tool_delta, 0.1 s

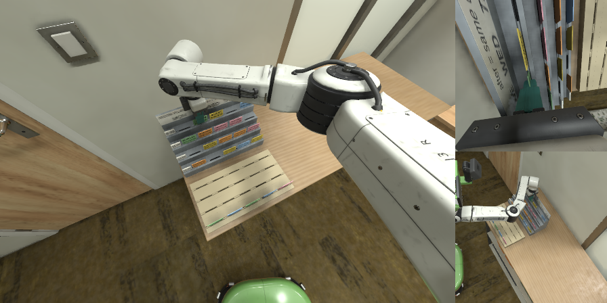R -106 457 384, 0 100 0, 44 0 -90, 1. Base. Head -4 62. Camera 596, 0 88 47, 100 0 0

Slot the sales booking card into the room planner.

R500500502500500500515 B500500500 E500500
